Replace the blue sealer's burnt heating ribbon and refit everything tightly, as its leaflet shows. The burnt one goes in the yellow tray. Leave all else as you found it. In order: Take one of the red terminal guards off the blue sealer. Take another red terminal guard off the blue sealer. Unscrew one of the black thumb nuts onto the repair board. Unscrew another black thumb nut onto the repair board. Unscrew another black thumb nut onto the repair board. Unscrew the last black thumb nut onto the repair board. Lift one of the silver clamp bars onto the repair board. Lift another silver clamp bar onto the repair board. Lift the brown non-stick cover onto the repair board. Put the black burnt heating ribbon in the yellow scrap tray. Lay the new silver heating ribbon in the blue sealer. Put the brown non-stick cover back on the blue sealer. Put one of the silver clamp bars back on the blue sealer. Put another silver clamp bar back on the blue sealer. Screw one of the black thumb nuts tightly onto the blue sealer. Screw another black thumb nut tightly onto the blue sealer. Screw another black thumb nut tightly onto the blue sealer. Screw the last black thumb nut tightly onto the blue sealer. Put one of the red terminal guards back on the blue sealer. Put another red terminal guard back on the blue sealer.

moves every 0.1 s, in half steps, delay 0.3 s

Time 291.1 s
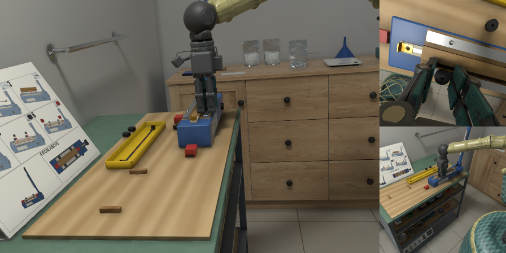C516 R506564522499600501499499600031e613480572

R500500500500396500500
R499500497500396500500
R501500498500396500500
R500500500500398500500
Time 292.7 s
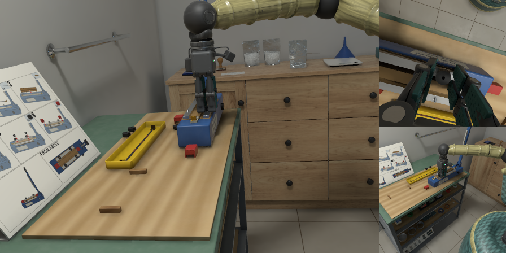C516 R506564522499600501499501400023e610505584

R500500500500594500500
R500500500500602500500
R500500500500604500500
R500500500500602500500e504480493
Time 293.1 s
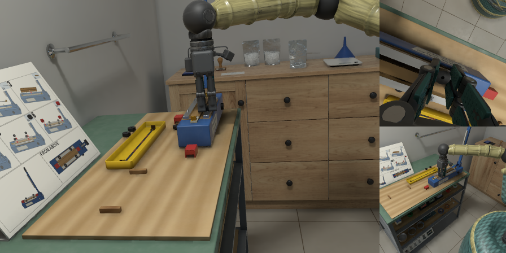C516 R506564522500600501476501403021e610502583

R500500500500600500500
R500500500500600500500
R500500500500602500500
R500500500500602500500
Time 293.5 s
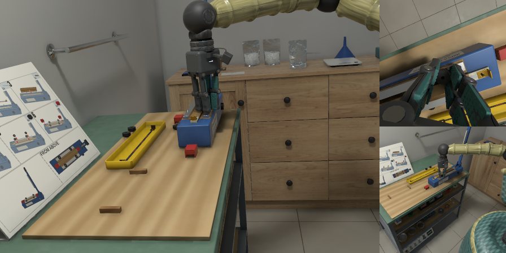C516 R506564522500600500420500441021e610498582

R500500500500602500500
R500500500500604500500
R500500500500604500500
R500500500500604500500
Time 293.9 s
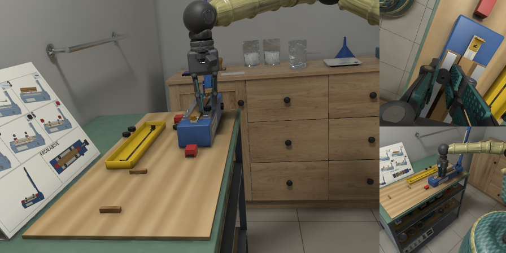C516 R506564522500600500403500524021e612490578

R500500500501606498500
R500500500501606498490
R500500500500606500500e502468479
R500500500500606500500
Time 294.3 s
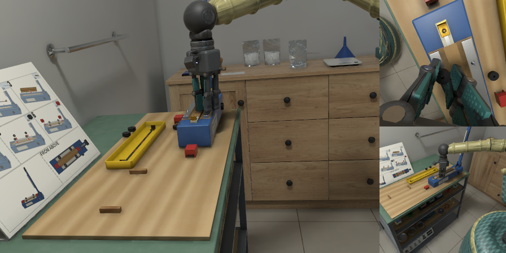C516 R506564522499600500449499586021e612483574

R500500500500606500500
R500500500500606500500
R500500500500608500500
R500500500500610500500
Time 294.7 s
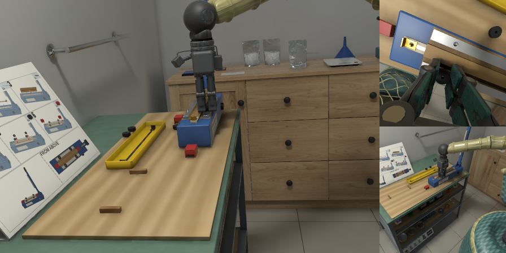C516 R506564522499600500528500596021e613475568

R500500500500612500500
R500500500501612498500
R500500500501610498500
R500500500501604498500
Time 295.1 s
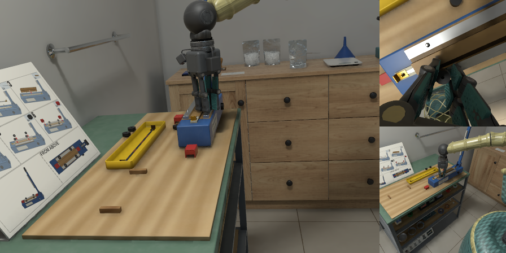C516 R506564522499600500590500544021e613465560

R500500500501582498500
R500500500501540498500
R500500500501510498500
hold
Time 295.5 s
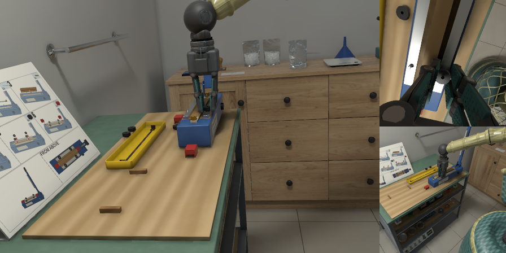C516 R506564522499600500596501473021e613458551

hold
R500500500501502498510
R500500500501496498500
R500500500500460500500
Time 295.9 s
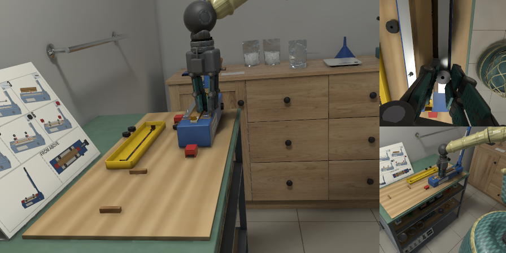C516 R506564522499600500590501456021e613455548

R500500500500420500500
R500500500500398500500
R498500499500390500500
R500500500500390500500
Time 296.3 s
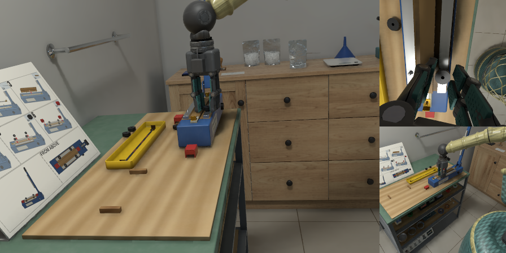C516 R506564522500600501597500476031e613459553

R500500500500390500500
R501500498500390500500
R501500498500392500500
R500500500500392500500
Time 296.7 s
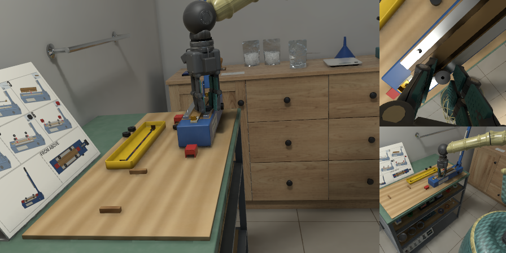C516 R506564522500600501589500546031e613467562

R500502500500394500500
R500500500500394500500
R499500497500394500500
R499500497500394500500
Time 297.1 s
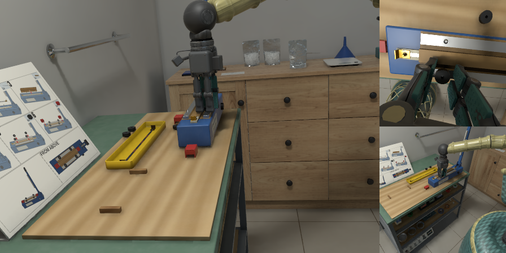C516 R506564522499600501515499599031e613479572

R500500500500394500500
R500500500501394498500
R501500498501396498500
R499500497500398500500
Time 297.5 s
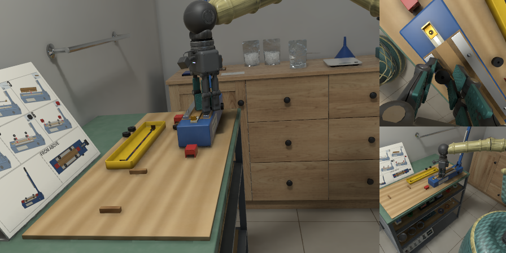C516 R506564522499600501447499585031e612485576

R500502500500398500500
R500500500500398500500
R501500498501398498500
R501500498501398498500
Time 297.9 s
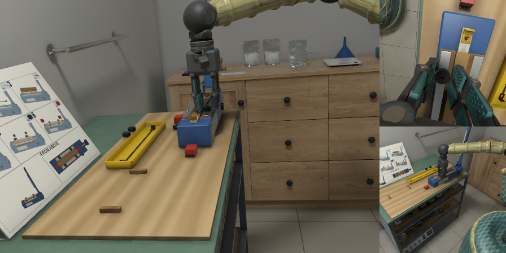C516 R506564522500600501402499521031e611493579

R500500500500398500500
R500500500500400500500
R500500500500400500500
R499500497500398500500
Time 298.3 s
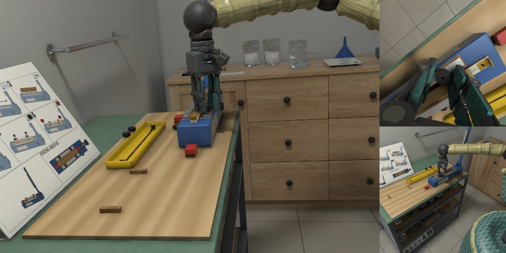C516 R506564522500600501416501446031e610498582

R499500497501402498482
R500500500501434498500
R500500500500474500500
R500500500500526500500
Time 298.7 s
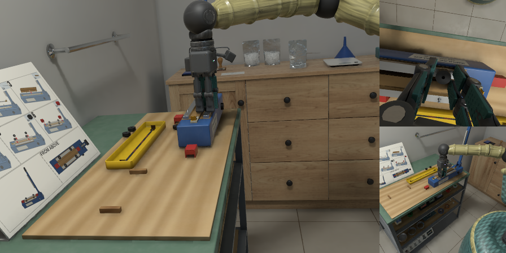C516 R506564522499600501478501402031e610504584

R500500500500574500500
R500500500500598500500
R500500500500602500500
R500500500500602500500e504480493
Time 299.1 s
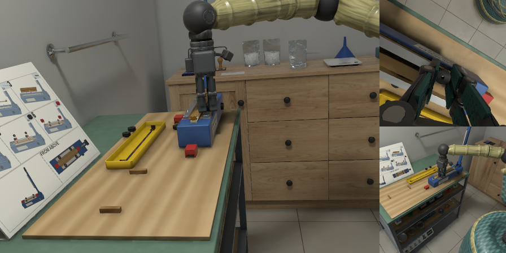C516 R506564522500600501491501400021e609504583

R500500500500602500500
R500500500500602500500
R500500500500602500500
R500500500500602500500
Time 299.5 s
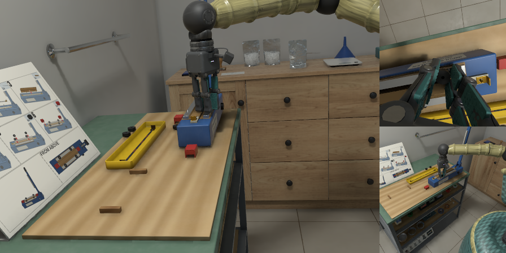C516 R506564522500600501430501428021e610500582

R500500500500602500500
R500500500500600500500
R500500500500602500500
R500500500500606500500e501472485
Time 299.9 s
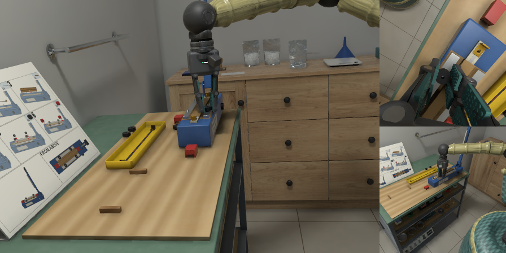C516 R506564522500600500400500499021e611494580

R500500500500606500500
R500500500500606500500
R500500500500606500500
R500500500500606500500
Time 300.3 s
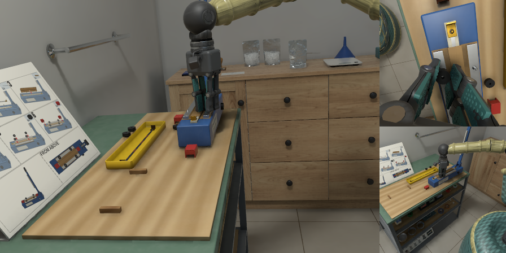C516 R506564522500600500436499577021e612485576

R500500500500606500500
R500500500500606500500
R500500500500606500500
R500500500500608500500
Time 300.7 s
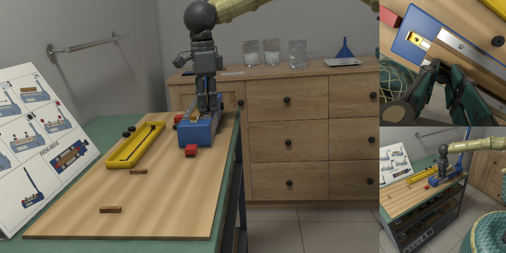C516 R506564522499600500512500599021e613477570

R500500500500610500500
R500500500501612498500
R500500500501610498500
R500500500501608498500
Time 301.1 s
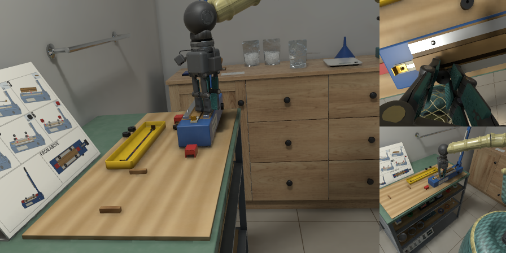C516 R506564522499600500574500567021e613470565

R500500500501604498510
R500500500501576498500
R500498500501536498500
R500498500500484500500
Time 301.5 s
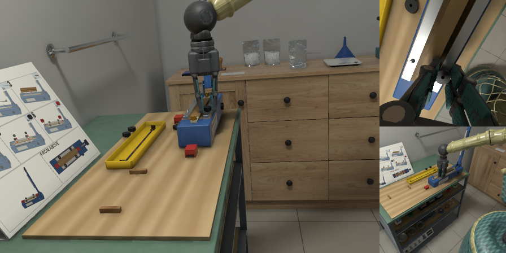C516 R506564522499600500598501479021e613458551

R500500500502432501500
R500502500501404498500
R500500500501394498500
R500500500500390500500
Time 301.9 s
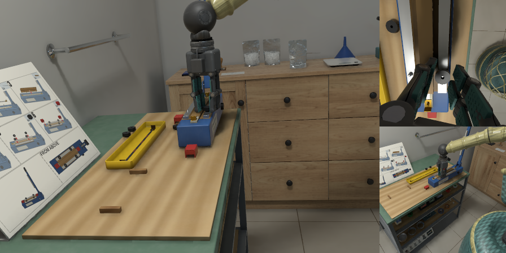C516 R506564522499600501595501469031e613459552

R501500498500388500500
R498500499500390500500
R498500499500392500500
R501500498498394499500
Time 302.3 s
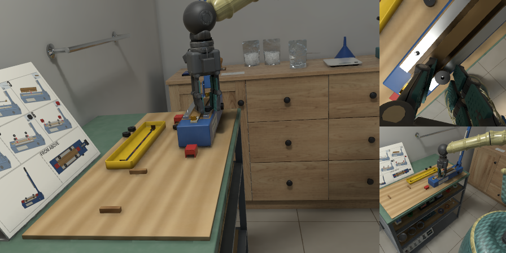C516 R506564522500600501592500539031e613466561

R503500499498394499500
R500500500500394500500
R498502499500394500500
R498502499500394500500
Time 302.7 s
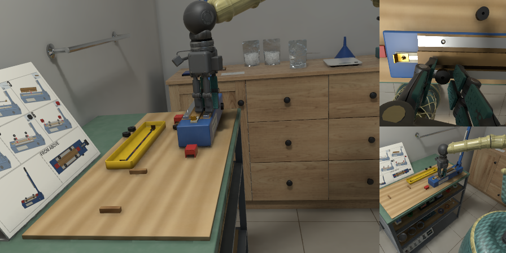C516 R506564522500600501524499597031e613479571

R500500500500394500500
R501500498500394500500
R501500498500394500500
R500500500500398500500
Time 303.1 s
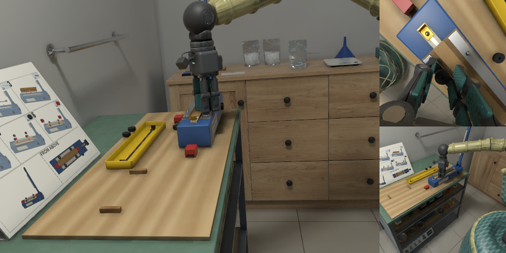C516 R506564522500600501445499584031e612487576

R500500500501400498500
R498500499501398498500
R499500497500398500500
R501500498500398500500
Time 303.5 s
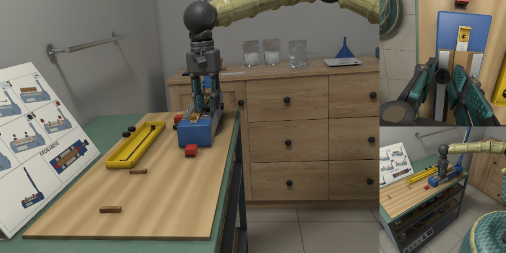C516 R506564522500600501402499519031e611494580

R502500501500400500500
R500500500500400500500
R498500499500398500500
R499500497500398500500
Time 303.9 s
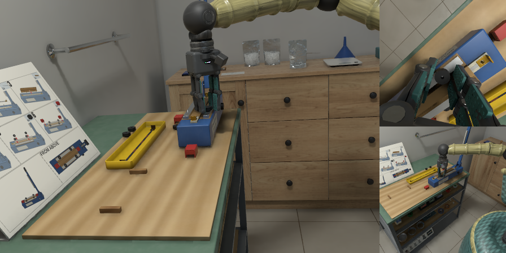C516 R506564522500600501417500444031e610500582

R501500498501400498500
R501500498500418500481
R500500500500456500500
R500500500500486500500
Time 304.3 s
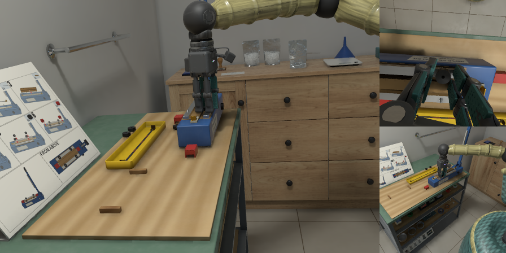C516 R506564522500600501480501402031e609505584

hold
hold
hold
hold
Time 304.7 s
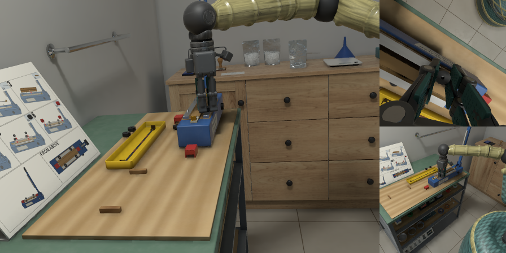C516 R506564522500600501509501400021e609506584

R500500500500544500500
R500500500500588500500
R500500500500602500500
R500500500500602500500e501484494
R500500500500602500500
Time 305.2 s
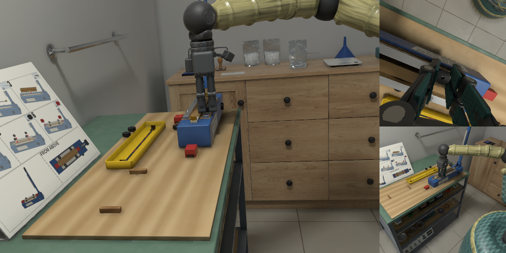C516 R506564522500600500477500403021e610504584

R500500500500600500500
R500500500500602500500
R500500500500602500500
R500500500500602500500
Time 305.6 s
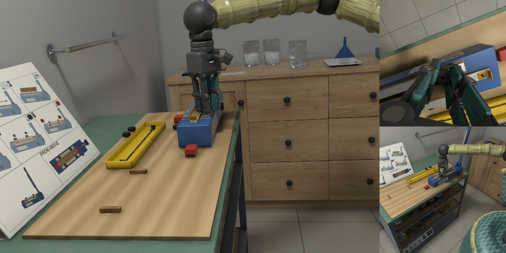C516 R506564522499600501415500447021e610499582

R500500500500602500500
R500500500500602500500
R500500500500602500500
R500500500500604500500
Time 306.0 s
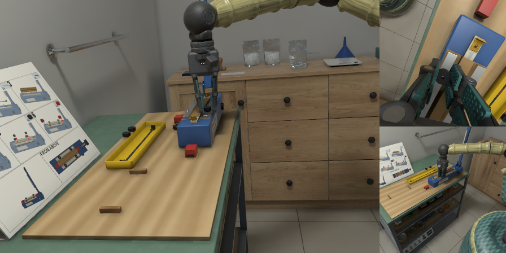C516 R506564522499600501403499522021e611493579

R500500500500606500500
R500500500500606500500
R500500500500606500500
R500498500500606500500
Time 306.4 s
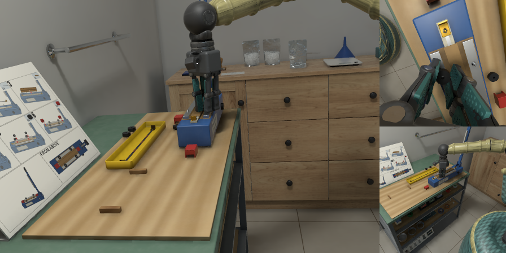C516 R506564522499600501439499580021e612487577

R500498500500606500500
R500498500500606500500
R500498500500608500500
R500498500500610500500e503464470
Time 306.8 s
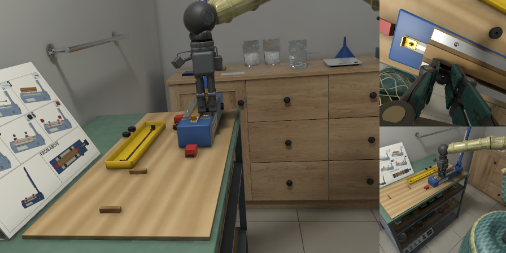C516 R506564522500600501526499597021e613477570

R500498500500612500500
R500498500500612500500
R500498500502608501500
R500498500502574501500
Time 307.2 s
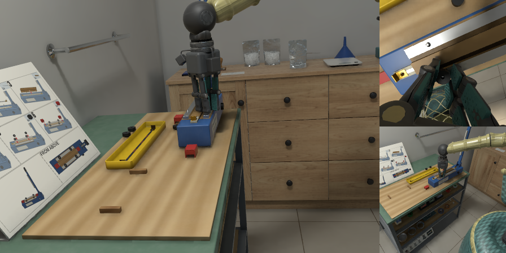C516 R506564522500600500588500547021e613469563

R500498500500532500500
R500498500500508500500
hold
hold
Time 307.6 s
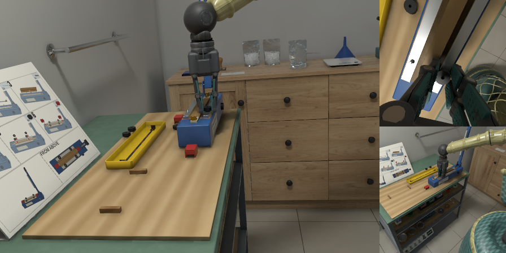C516 R506564522499600501600501496021e613462557

R500498500500514500500
R500498500500528500500
R500498500501528498500
hold
